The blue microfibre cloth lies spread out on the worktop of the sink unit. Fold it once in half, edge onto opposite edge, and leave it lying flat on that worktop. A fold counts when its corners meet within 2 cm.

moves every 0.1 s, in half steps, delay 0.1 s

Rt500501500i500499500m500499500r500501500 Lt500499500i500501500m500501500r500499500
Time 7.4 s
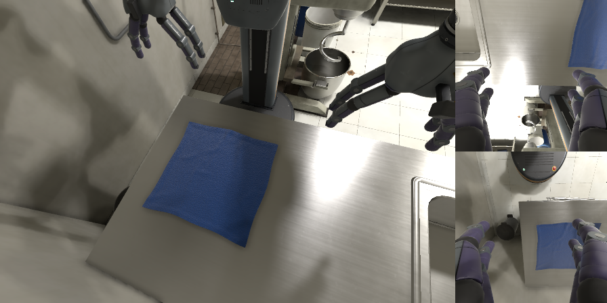C562 R445587373501600500594499465151t522413676i522587676m478587676r478413676e381539459 L561587306500600500406500535151t522588676i522412676m478412676r478588676e609524401

R502504496500504498500t500509500i500491500m500491500r500509500 L492502503500506502500t500491500i500509500m500509500r500491500
R503508490502512496500t500512500i500488500m500488500r500512500 L483506508498512504500t500488500i500512500m500512500r500488500
R506514481503522494500t500510500i500489500m500489500r500511500 L471512514497520506500t500489500i500511500m500511500r500489500
R507520475505530493500t500507499i500490499m500490499r500510499 L460516517495530509500t500493500i500511500m500511500r500489500
R509524473505532491500t500505500i500489500m500489500r500511500 L454518518495534509500t500495500i500511500m500511500r500489500
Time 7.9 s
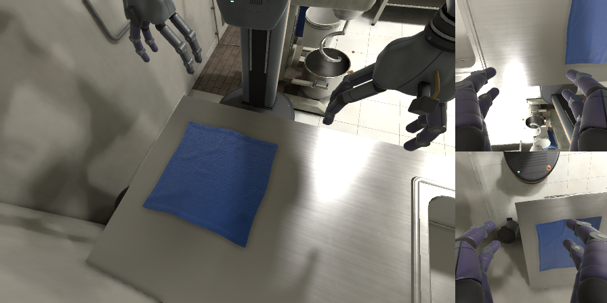C562 R446590370504600501588497454129t522425676i522574676m478574676r478426676e381539457 L556589308496600499411497546129t522574676i522426676m478426676r478574676e611525402

R509526473503534490500t500505500i500489500m500489500r500511500 L456520519495534509500t500495500i500511500m500511500r500489500
R507528475503534490500t500507500i500488500m500488500r500512500e505504489 L454522520495534511500t500494500i500511500m500511500r500489500
R507528475503534492500t500508500i500489500m500489500r500511500e505502489 L454522520497532510500t500493500i500511500m500511500r500489500
R509528477503534492500t500509500i500489500m500489500r500511500e503506490 L458524519497532510500t500492500i500511500m500511500r500489500
R507530477503532490500t500509500i500488500m500488500r500512500e501508492 L458524517495534511500t500491500i500512500m500512500r500488500
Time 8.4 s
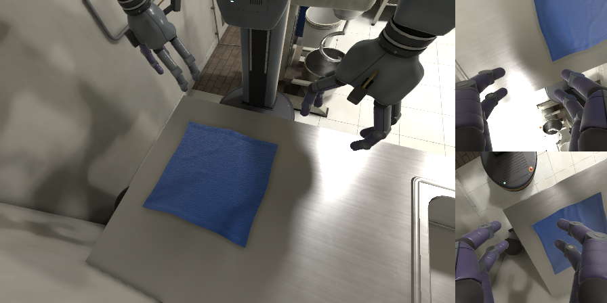C562 R448597363513599503569493428100t522436676i522556676m478556676r478444676e383541453 L543595314487599497431493572102t522564676i522443676m478443676r478557676e615529401

R505530477505532489500t500509500i500488500m500488500r500512500 L458526517495534511500t500491500i500512500m500512500r500488500
R506530479505534489500t500509500i500488500m500488500r500512500 L456526519495534511500t500491500i500512500m500512500r500488500
R506532481503534490500t500509500i500488500m500488500r500512500 L458528519495534511500t500491500i500512500m500512500r500488500
R506532483503534492500t500511500i500488500m500488500r500512500 L460530517495534511500t500490500i500512500m500512500r500488500
R504534485503534492500t500512500i500488500m500488500r500512500 L461532515497532510500t500488500i500512500m500512500r500488500
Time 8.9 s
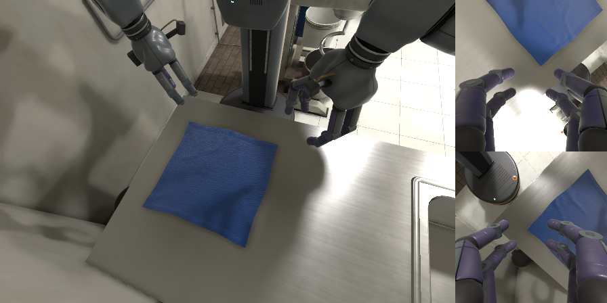C562 R450606357523597501541491409067t522451676i522538676m478538676r478462676e382544451 L531602319477597499459491591069t522549676i522461676m478461676r478539676e617535400

R504534485503532490500t500512500i500489500m500489500r500511500e494508503 L463534514497532510500t500488500i500512500m500512500r500488500
R504536485503532490500t500512500i500494500m500494500r500506500 L463536514495534511500t500488500i500506500m500506500r500494500
R503536488505534491500t500512500i500496500m500496500r500504500 L464538516495534511500t500487500i500505500m500505500r500495500
R503536490505534491500t500501499i500497499m500497499r500503499 L467538514495534511500t500498499i500503499m500503499r500497499
R503536490503534490500t500507498i500486496m500486496r500514496 L471540512495532511500t500492498i500514496m500514496r500486496
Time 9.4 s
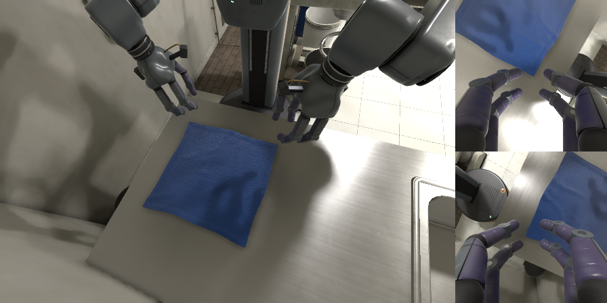C562 R452616352531595496509493401036t522471676i522526676m478526676r478474676e381547450 L521612323469595504490492599036t522530676i522474676m478474676r478526676e617540396

R503536490503534490500t500505500i500499500m500499500r500501500e491508507 L471544512495532511500t500495500i500501500m500501500r500499500
R503536492503532490500t500503501i500503501m500503501r500497501e493506507 L473546511495534511500t500491498i500509497m500509497r500491497
R503538494503532492500t500500501i500502501m500502501r500498501 L475546509495534511500t500483494i500519492m500519492r500481492
R502538496505534491500t500501501i500503501m500503501r500497501 L479548509495534511500t500501501i500495502m500495502r500505502
R502532496503530492500t500501500 L485542506497528508500t500506503
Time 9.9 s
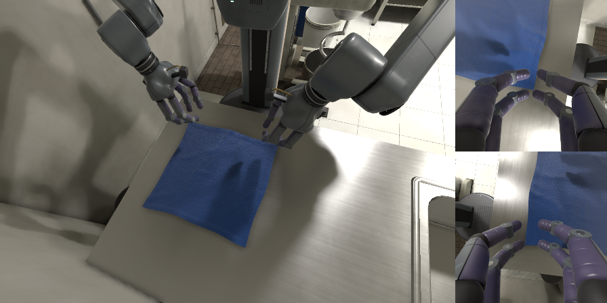C562 R453626350537592489477497403029t522474676i522522675m478522675r478478675e379549452 L514624326462592511523497597005t522515672i522492670m478491670r478509670e616546391

R502524496501520494500 L490532503497520506500i500485505r500515505
R500514500502512496500i500501500m500501500r500499500 L494518503498512504500m500494501r500506501
hold
L500500500
hold
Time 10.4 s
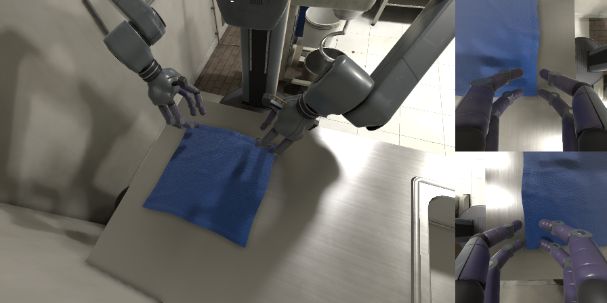C562 R453630349540591485464500407030t522475676i522525676m478525676r478476676e377551453 L512630327460590516536500593030t522524676i522476676m478476676r478524676e614549388

hold
R500508500 L498510500
R498524500 L498524500
R498536500e502504496 L498536500
R500540500 L500540500
R500534500 L500534500
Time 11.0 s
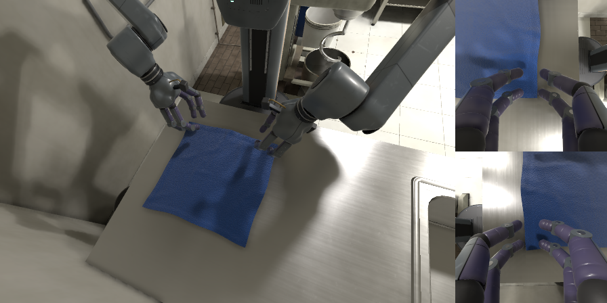C562 R453635349539591485464500407030t522475676i522525676m478525676r478475676e377552453 L511635327460591516536500593030t522524676i522476676m478476676r478524676e614550387

R500522502 L500522500
R500510502 L500510500
R500508502
hold
Lm500499501
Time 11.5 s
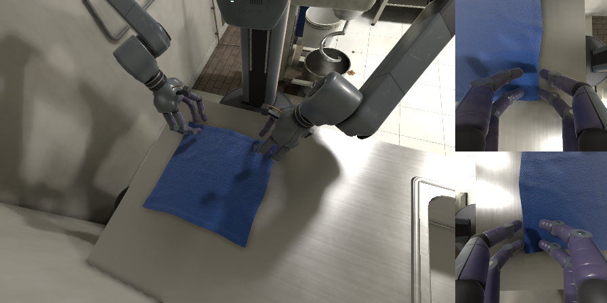C562 R453639349539591484464499407030t522475676i522525676m478524675r478476676e377554452 L511639327460591515536500593030t522524676i522476676m478476675r478524676e613551386

Rt500501500i500499500 Lt500499500i500501500r500499500
Rt500505500i500495500m500496501r500505500 Lt500495500i500505500m500503501r500495500
R498506498 L500504498m500504501
R498504498t500505500i500495500m500496500r500505500 Lt500495500i500505500r500495500
R500504498t500505500i500495500m500495500r500505500 L500506498t500495500i500505500m500505500r500495500
R500504498t500505500i500495500m500495500r500505500 L500506498t500495500i500505500m500505500r500495500
R500504498t500505500i500495500r500505500 L500504498t500495500i500506500m500505500r500495500
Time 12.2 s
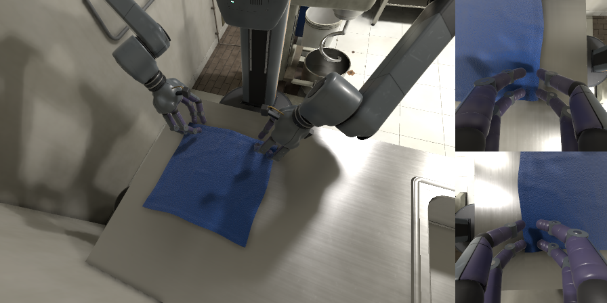C562 R453639348539591484464499407017t522482676i522518676m478520676r478481676e377554452 L511639326460591515536500593017t522517676i522482676m478480676r478518676e613551385

R500504498t500505500i500495500m500496500r500505500 L500504498t500495500i500506500m500504500r500495500
R500504498t500505500i500495500m500496500r500505500 Lt500495500i500506500m500504500r500495500
R498504498t500505500i500494500m500496501r500505500 L500504498t500495500i500506500m500504501r500495500
R500504498t500505500i500494500m500496501r500505500 L500504498t500495500i500506500m500504501r500495500
R500504498t500505500i500494500m500496500r500506500 L500504498t500495500i500506500m500504500r500494500
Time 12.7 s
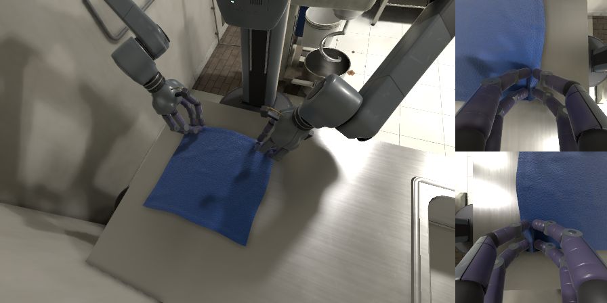C562 R452639347539591484464500407001t522490676i522511676m478514676r478488676e378554451 L510639326460591515536500593000t522509676i522490676m478486676r478512676e612551385

R500506498t500505500i500494500m500495500r500506500 L500506498t500494500i500507499m500505500r500494499
R500506498t500506499i500493499m500494500r500507499 L498506498t500494499m500506500r500493499
R500506496t500506499r500508499 L498506496m500501500r500492499
Rt500506497i500491496m500494497r500508496 Lt500493497i500511496m500506498r500491497
Rt500510496i500485494m500489495r500514494 Lt500490495i500516493m500511495r500486494
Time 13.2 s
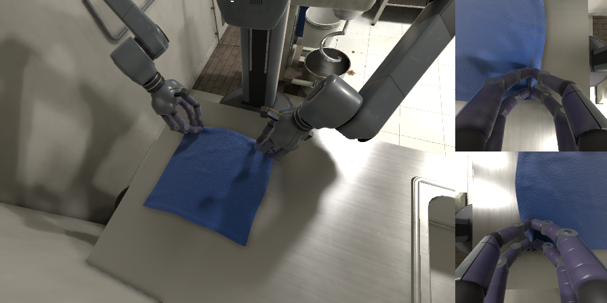C562 R452639347539591485464500407000t522493678i522508678m478512677r478490678e378554450 L510639325461591515536500593000t522507678i522491678m478488677r478510678e611551384

Rt500512494i500481491m500484493r500518492 Lt500488494i500519491m500516493r500484492
Lt500488494r500484492
hold
Rt500512495
R503504506 L503502506m500515494
R506498515 L506498517
R514490537e491488523 L512490537
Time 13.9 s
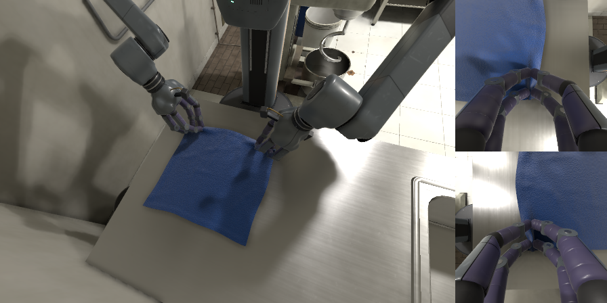C562 R452639347539591485464500407000t522494677i522508678m478512677r478492677e378554451 L511639326461591515536500593000t522506677i522492678m478488677r478509677e612551385

R521482560e484484538 L519482560
R527482573e481486545 L525480574
R527490575e481492545 L527488575
R527498573e483496542 L527498573
R527500571e485500540 L527502571
